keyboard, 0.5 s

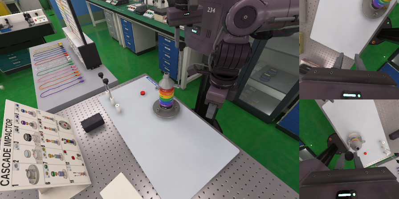R 106 241 544, 0 100 0, -99 0 -15, 26. L 186 389 328, 0 100 0, 52 0 85, 35. Base. Camera 652, -5 70 71, 100 7 0

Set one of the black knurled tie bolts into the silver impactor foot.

R> d1 f17 x26
